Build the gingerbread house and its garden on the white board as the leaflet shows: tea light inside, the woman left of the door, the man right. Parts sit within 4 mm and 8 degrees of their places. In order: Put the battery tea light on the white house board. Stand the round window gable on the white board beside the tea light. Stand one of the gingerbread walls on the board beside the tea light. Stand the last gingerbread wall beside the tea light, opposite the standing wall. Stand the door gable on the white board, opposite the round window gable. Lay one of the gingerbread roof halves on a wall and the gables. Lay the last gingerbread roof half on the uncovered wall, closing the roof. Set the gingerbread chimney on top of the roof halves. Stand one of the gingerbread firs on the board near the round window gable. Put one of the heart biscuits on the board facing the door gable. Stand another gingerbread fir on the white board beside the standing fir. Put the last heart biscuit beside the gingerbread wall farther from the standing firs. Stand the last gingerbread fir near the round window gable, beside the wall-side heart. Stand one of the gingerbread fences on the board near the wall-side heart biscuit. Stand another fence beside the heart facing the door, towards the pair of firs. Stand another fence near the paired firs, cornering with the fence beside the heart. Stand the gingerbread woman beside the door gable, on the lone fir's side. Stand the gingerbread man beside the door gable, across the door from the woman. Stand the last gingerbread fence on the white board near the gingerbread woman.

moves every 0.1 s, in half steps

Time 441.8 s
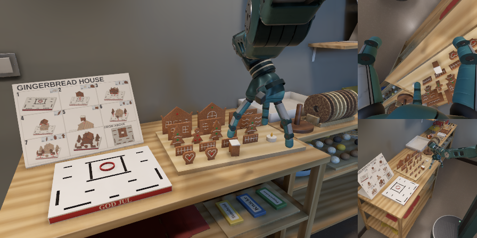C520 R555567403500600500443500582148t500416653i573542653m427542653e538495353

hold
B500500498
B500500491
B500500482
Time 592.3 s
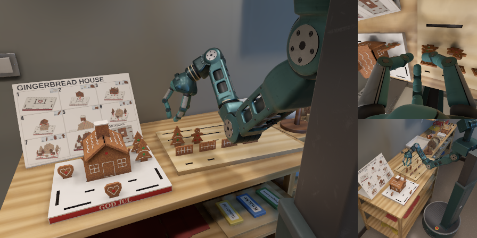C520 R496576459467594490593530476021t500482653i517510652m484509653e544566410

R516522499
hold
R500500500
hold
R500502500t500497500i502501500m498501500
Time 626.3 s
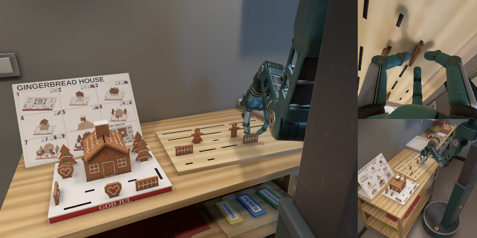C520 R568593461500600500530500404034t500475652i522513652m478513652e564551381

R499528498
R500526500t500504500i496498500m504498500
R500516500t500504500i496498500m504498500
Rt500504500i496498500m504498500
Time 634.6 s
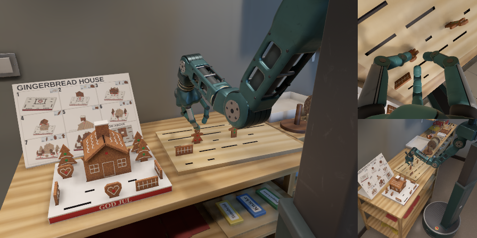C520 R517585464533594510571483431026t500478653i518511653m482510653e540545389

R500532500501500502500t500505500i495497500m505497500
R500530500t500505500i495497500m505497500
R502520499t500505500i495497500m505497500
Rt500505500i495497500m505497500
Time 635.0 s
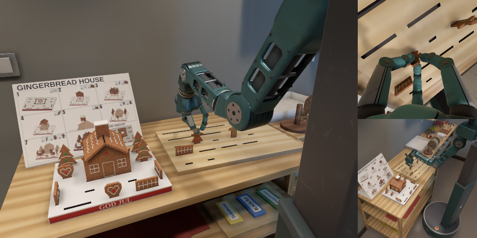C520 R517591464532594511571484431012t500485653i512507653m488507653e541546388

Rt500505500i495497500m505497500
Rt500505500i494497500m505497500
Rt500503498i495497497m504497497
Rt500506496i491495494m509495494
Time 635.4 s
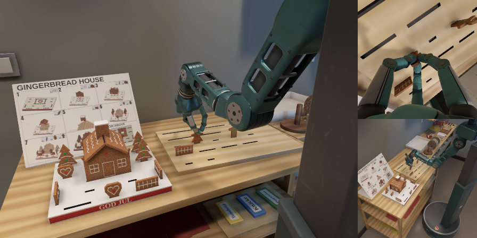C520 R517591464532594511571484431007t500488653i510506654m490506654e541546388

Rt500509494i487493491m513493491
Rt500510495i488493492
R500500500
Rm512493492
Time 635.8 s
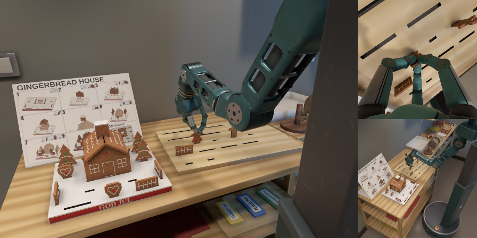C520 R517591464532594511571484431004t500489652i508505652m491505652e541546388

Rm513492492
Rt500510495i488493492
R500498500
R500480500
R500456500499498498500
R500440500502486492500
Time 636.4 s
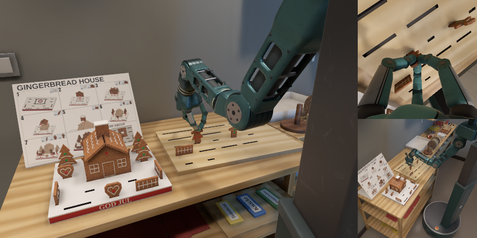C520 R517587464532594511571484432004t500489652i508505652m491505652e541546389

R498436501505472482500
R497440502509458473500
R492448503512446466500
R488456503514440463500
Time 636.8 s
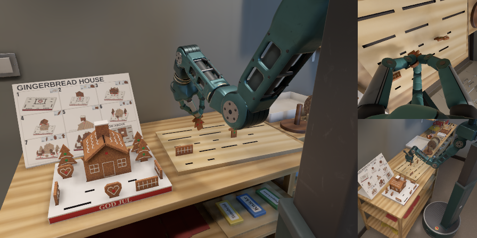C520 R517574465543586528584474453004t500489652i508505652m491505652e538545388

R483458504513438461500
R476460503513436461500m512491492
R472462504513436461500i489493494m512491492
R465462501516436462500m512491492
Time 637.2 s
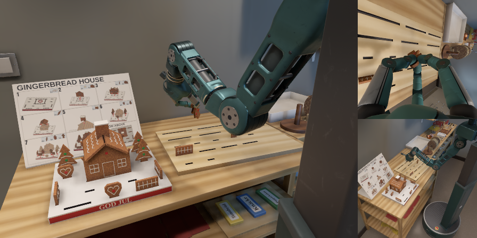C520 R512564466544568558587452491004t500489652i508505652m491505652e536547384

R457462499516436462500m512491492
R452466495514436463500i489493493m512491492
R447466491514436463500m512491492
R442468487516436462500m512491492
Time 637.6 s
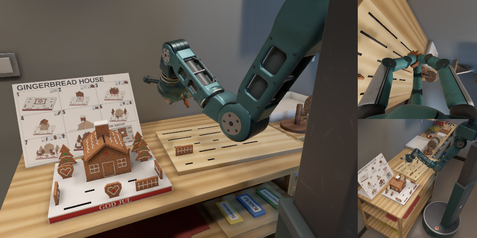C520 R501556466526549583567429521004t500489652i508505652m491505652e536548379

R435468484516436462500m512491492
R432472479516436462500m512491492
R430474476515436464500m512491492
R430478469515436464500m512490492
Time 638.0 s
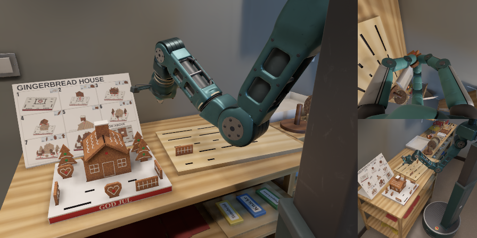C520 R486550461495535593530411535004t500489652i508505652m491505652e535549375

R427480463517436463500m512490492
R428486458517436463500m512490491
R428490453517436463500i490493493m512490491
R430492450518434465500i490493493m512490491
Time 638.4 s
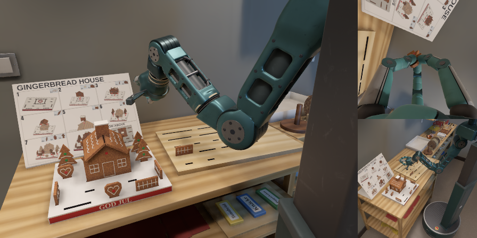C520 R469546452460530587489404528004t500489652i508505652m491505652e533550373

R432496449518434465500i490493493m512490492
R436502444517436463500i490493493m511490492
R438504440517436463500m511490492
R441508438518436465500i490493494m511490492
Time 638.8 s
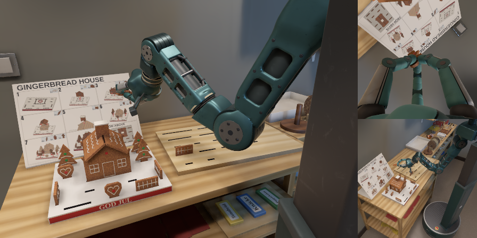C520 R455546439431534564457410501004t500489652i508505652m491505652e531549372

R446512437518434465500i490493494m511490492
R450516437518434465500t499511494i490493494m511490492
R455518436520436464500i490493494m511490492
R461520435520436464500i490493494m511490492
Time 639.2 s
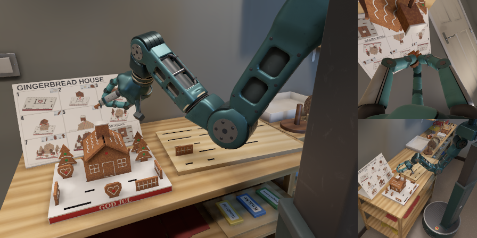C520 R444550424418547533443426464004t500489652i508505652m491505652e527548371

R465520434518434465500i490493494m511489492
R470524438518436465500i490493494m511489492
R474524441521436465500i490493494m511489492
R481524444521436465500i490493494m511489492
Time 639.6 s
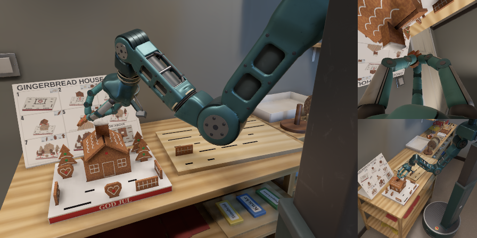C520 R437555410425566503452448429004t500489652i508505652m491505652e522545371

R485522446520434464500i490493494m511489492
R491520452520434464500i490493494m511489492
R491518456521436465500t499511494i490493494m511489492
R494516461521436465500t499511494i490493494m511489491
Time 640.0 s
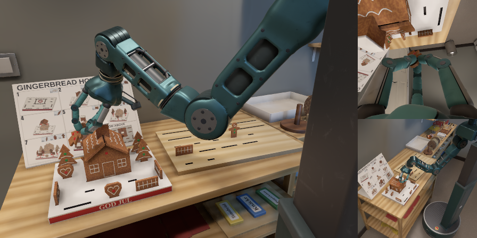C520 R436560398448584483482470406004t500489652i508505652m491505652e514541370

R497514466521436465500t499511494i490493494m512489491
R499512472522436464500t499511494i490493494m512489491
R499512477523436466500t499511494i491493494m511489492
R501512483522436467500t499511494i491493494m511489492
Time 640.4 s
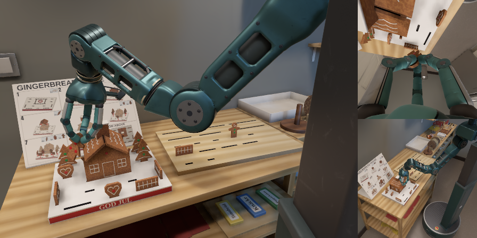C520 R436564392481596481523486404004t500489652i508505652m491505652e507536368

R501514487522438467500i491493495m512489492
R498518494523438466500i491494495m512489492
R496526498523440466500t499511494i491494494m512489491
R497550499519446471500t499511494i491493494m512489491
